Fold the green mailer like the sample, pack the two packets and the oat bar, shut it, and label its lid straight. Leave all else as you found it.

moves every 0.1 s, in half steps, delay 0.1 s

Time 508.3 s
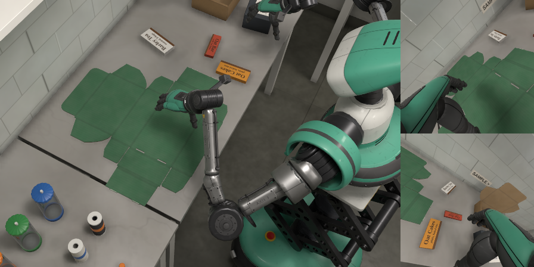C559 R570774518499600500425499566096t515488623i521606624m504606625r487607622l472604602e659754542 L503791440501600500576499435096t515512623i521394624m504394625r488393622l472396602e535791355

hold
R502492499 L502492499
R502478499e491506495 L502478499e503478496
R503458496501500502500e487502491 L502460499501500502500e506456495
R503444496e487492486 L501442497e508442494
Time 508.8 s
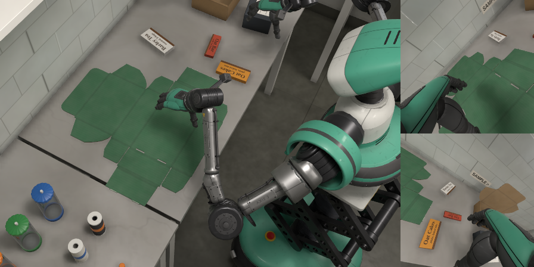C559 R570769518499600500424499566096t515488623i521606624m504606625r487607622l472604602e658754542 L503787440500600500576500435096t515512623i521394624m504394625r488393622l472396602e536787355

R503442496e487484486 L503442496e506446499
R500448500e489480486 L502446499e505448502
R498454501e493476486 L498454501e507450501
R499458503e496476487 L498458501e508452498
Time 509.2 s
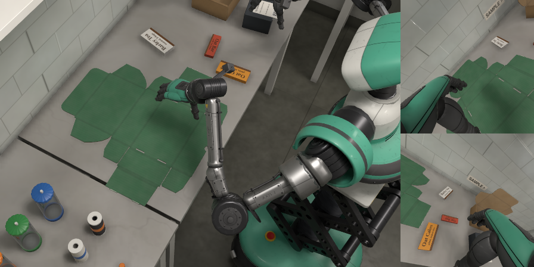C559 R570758517499600501425499566096t515488623i521606624m504606625r487607622l472604602e656750539 L503776439500600500576500435096t515512623i521394624m504394625r488393622l472396602e537776355

R500458500e496478487 L500458500e508454498
R500462500e493482486 L501460502e507456501
R498468501e493486486 L499466503e508458498
R496480502e495496485 L499480503499500498500e511466495
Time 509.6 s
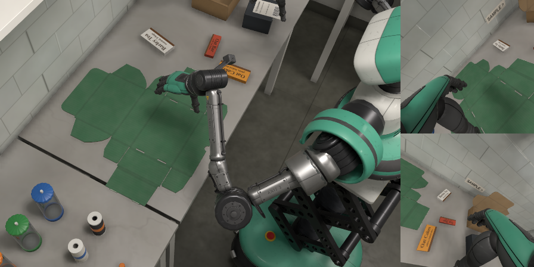C559 R570751518499600500425499566096t515488623i521606624m504606625r487607622l472604602e655747537 L503769440500600500576500435096t515512623i521394624m504394625r488393622l472396602e538769355

R498496501499500498500e492508488 L498496501e507484497
hold
hold
hold
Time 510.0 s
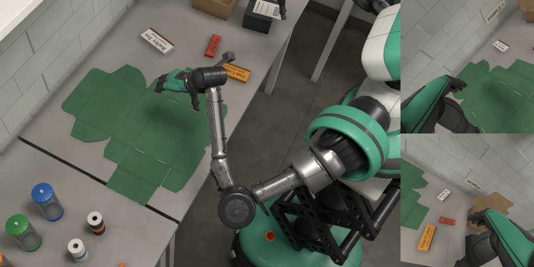C559 R570750518500600500425500566096t515488623i521606624m504606625r487607622l472604602e654747534 L503768440501600500576499435096t515512623i521394624m504394625r488393622l472396602e539765355

R500496500
hold
B503506504
B510516512
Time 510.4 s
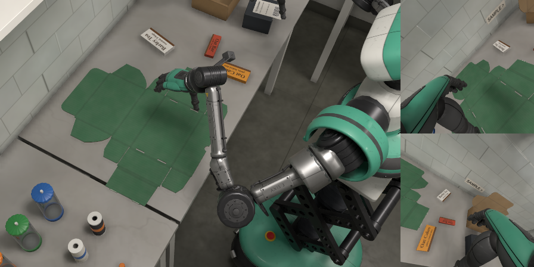C559 R570750518500600500425500566096t515488623i521606624m504606625r487607622l472604602e653747535 L503768440501600500576499435096t515512623i521394624m504394625r488393622l472396602e539765355

B518530523
B525541531
B529551538
B532556541
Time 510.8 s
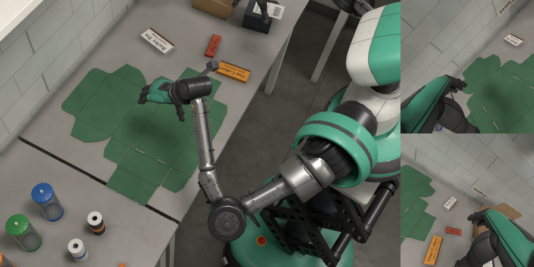C559 R550750509499600500420499561096t515488623i521606624m504606625r487607622l472604602e636747531 L489767426500600499580499440096t515512623i521394624m504394625r488393622l472396602e532765346

B532558543
B531554541
B527548537
B523539530
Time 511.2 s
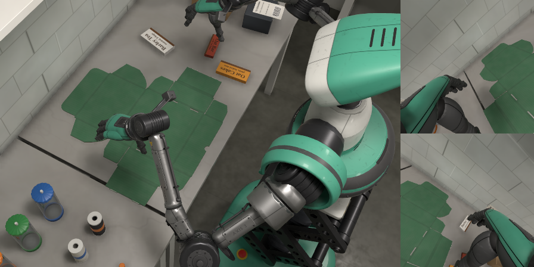C559 R515750487500600500414500551096t515488623i521606624m504606625r487607622l472604602e599747520 L463768398501600500586499450096t515512623i521394624m504394625r488393622l472396602e516765324

B516528521
B509515511
hold
hold
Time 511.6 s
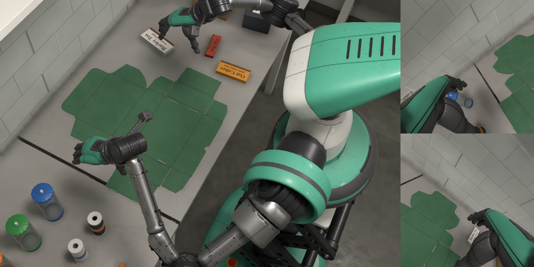C559 R500750476500600500411500546096t515488623i521606624m504606625r487607622l472604602e579747513 L453768385501600500589499454096t515512623i521394624m504394625r488393622l472396602e509765312

hold
hold
hold
hold
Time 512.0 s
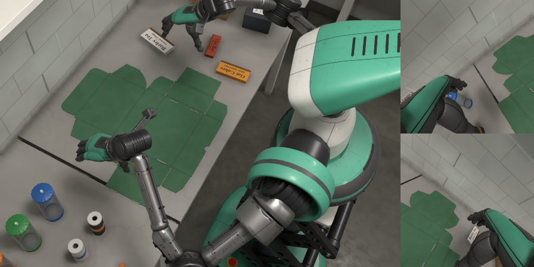C559 R502750478499600500412500547096t515488623i521606624m504606625r487607622l472604602e579747513 L455768386501600500589499454096t515512623i521394624m504394625r488393622l472396602e509765312

hold
hold
hold
hold
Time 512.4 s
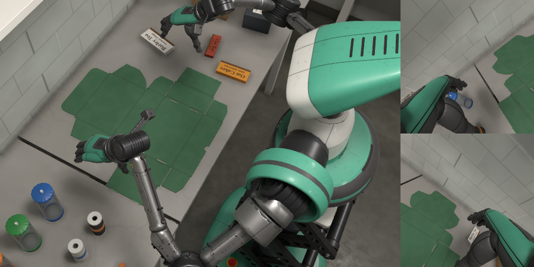C559 R502750477500600500411500547096t515488623i521606624m504606625r487607622l472604602e579747513 L455768386501600500589499454096t515512623i521394624m504394625r488393622l472396602e509765312

hold
Li499500500m500510500r500504501
Li497500500m500534493r500524499l501512505
Li495500500m501555471r501557481l504543504
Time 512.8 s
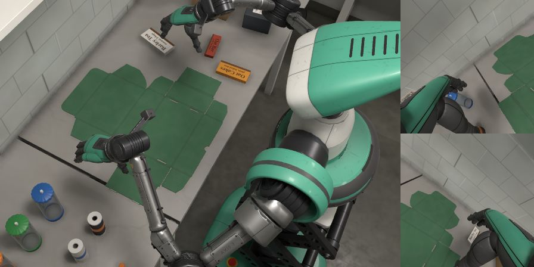C559 R502750477500600500411500547096t515488623i521606624m504606625r487607622l472604602e579747513 L454768386501600500589499454096t515512623i520394624m504401625r488396622l472396602e509765312

Li495500500m502548457r502559455l507562480
Lm502525462r503537450l505549456
Lr501510468l502521458
Lm500502493r501501489l500501477
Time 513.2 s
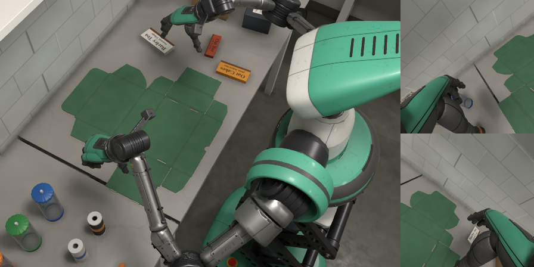C559 R502750477500600500411500547096t515488623i521606624m504606625r487607622l472604602e579747513 L455768386501600500589499454072t515512623i515395624m506456581r490461575l479462574e509765312

Lm500501495r500501497l500499493
Lr500499496l501499497
hold
Lr500500498
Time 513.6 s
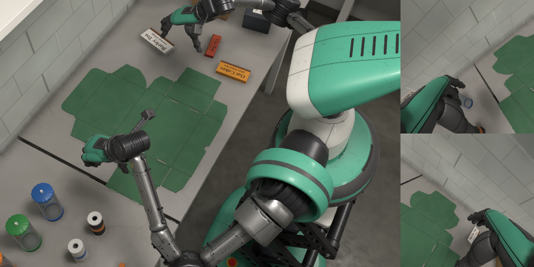C559 R502750477500600500412500547096t515488623i521606624m504606625r487607622l472604602e579747513 L455768386501600500589499454071t515512623i515395624m506457575r490460567l479461561e509765312

Lr500500499
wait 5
Ri498500500m500487500r500495501
Ri496500500m500461491r500472499l501485506
Ri495500500m501444468r501440477l505454502
Rm502455454r502442452l507437477
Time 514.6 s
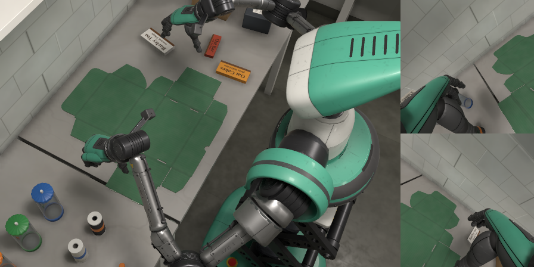C559 R502750477500600500412500547094t515488623i519606624m504589624r487597623l472601604e579747513 L455768386501600500589499454071t515512623i515395624m506457574r490460566l479461560e509765312

Ri498500500m502478461r505468448l506454454
Rm501495480r502494469l504483458
Rr500500490l501500481
Rm500500498r500500498l500502495
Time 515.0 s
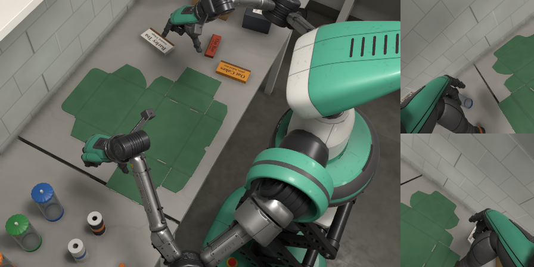C559 R502750477500600500412500547072t515488623i516605624m506544576r490540569l478537566e579747513 L455768386501600500589499454071t515512623i515395624m506457574r490460566l479461560e509765312

Rr500500498l501500498
hold
Rr500500499l500500498
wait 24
R497522490500484500500t500505501i500495501e519496511 L515520504501516502500t500495502i500511502
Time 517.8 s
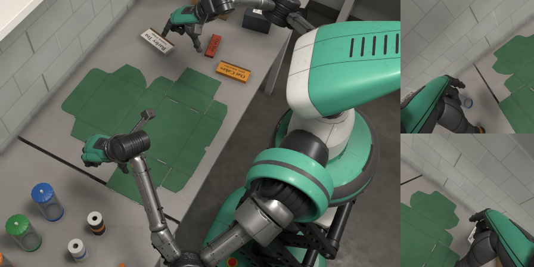C559 R502750477500600500411500547072t515488623i515606624m506544574r490540566l478539559e579747513 L455768386501600500589499454071t515512623i515395624m506457574r490460566l479461560e509765312

R495544480500468500500t500511502i500490502e529504515 L530540508503532501500t500489502i500517500
R495556476500458500500t500508501e533518513 L542552509503540501500i500515496
R493554477498458501500t500506500i500494500 L543550510504540500500t500489500i500512489
R493556477498458501500t500503500i500496500 L541552511504542503500t500491495i501511484
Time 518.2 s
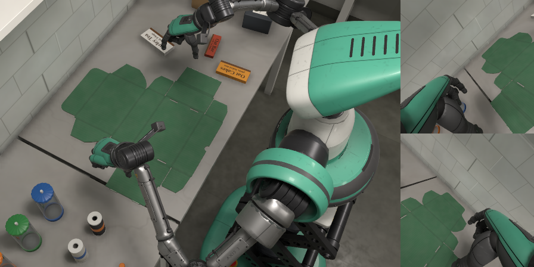C559 R501758474500600500404500527058t515497625i515596626m506544574r490540566l478539559e583748515 L460775387500600501578501437052t515502625i515413622m506457574r490460566l479461560e514767307

R492556475500458500500t500501500i499500500e517538498 L538552510505542502500t499491492i501511488
R493556477500458500500t500508501i500492501m500500499r500500499l501500499e513538496 L538552510503542501500t500490484i501503493
R491554478498458501500t500502500i500499500m500499500r500500501l501500500 L538552510504540500500t501490486i501503499
R491556478498460501500t500504500i500496500m500500499r500501500 L540552509503540501500t500492494i500503499
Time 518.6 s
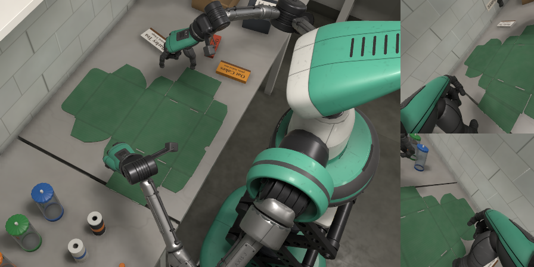C559 R499771468500600500400500495048t515503625i515589626m506543574r490540566l479539559e587757514 L469787390500600504554504416030t516486610i516424608m506457574r490460566l479461560e523772302

R493554477500460500500t500512500i500489500m500500497r500501498l500501498 L540550509504540500500t500493503i501510497m500500498r500500498l500500498
R493556477500458500500t500498500i500502500m500500501r499500500l500500501 L540550509503542501500t500498498i499500500m500499500r500500501l500500499
R493556477498458501500r500499501l500500501 L538552510505542502500t500500496i499497501r500500501
R493556477498458501500i500508499m500500502 L538552510504542503500m500500501l500500501
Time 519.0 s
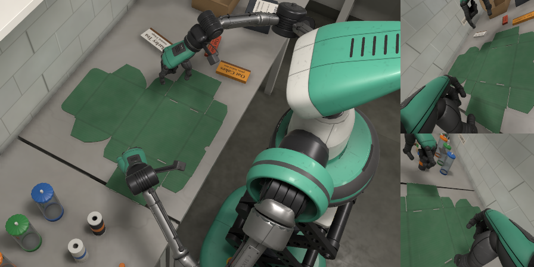C559 R497780464500600500405500470044t515506625i515587626m506543573r490540565l479539559e588760513 L476796391500600506531506405023t516481609i517428607m506456574r490460566l479461559e528775301

R492554475500458500500t500497499 L538552510503540501500t501500498
R492554475500458500500 L540552509503540501500
R492556475500460500500 L539552508504540500500t500499500
R493556477498460501500 L539552508504540500500
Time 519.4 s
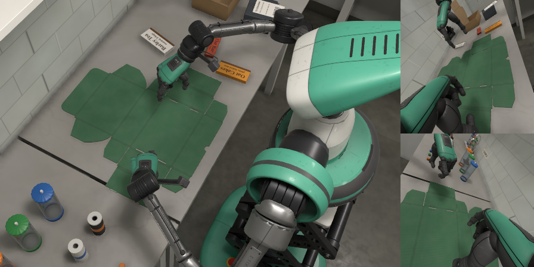C559 R496792459500600500417500444052t515501624i515592625m506543574r490540566l479539560e587765511 L484807393501600509504509400025t517481606i516425608m506456574r490460566l478461560e531778301

R493554477498458501500 L537552509504542503500
R491554478498458501500 L538552510504542503500
R491556478501458502500 L536554509503540501500
R493560477501460502500 L526568508503530501500
